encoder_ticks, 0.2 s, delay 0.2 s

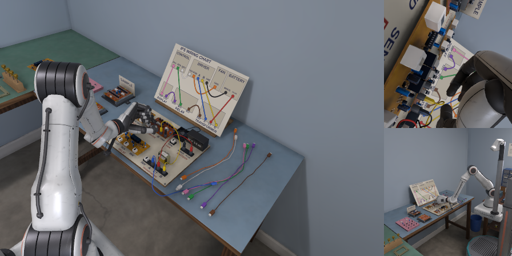R joints -44 37 118 -150 70 61, 660 280 902, 77 -57 -27, 60 80 0, 7, tips 24 46 155, 25 88 157, 9 62 102, -14 57 89, -31 56 79. Torso joints 502. Base. Camera -9 -363 1719, 62 42 -66, 63 -77 11
1547,2467,3390,346,2847,2737,7,24,46,155,25,88,157,9,62,102,-14,57,89,-31,56,79,502,0,0,2048

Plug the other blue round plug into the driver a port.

1535,2438,3397,376,2836,2716,7,24,46,155,25,87,157,9,62,105,-14,58,93,-31,56,82,502,0,0,2048
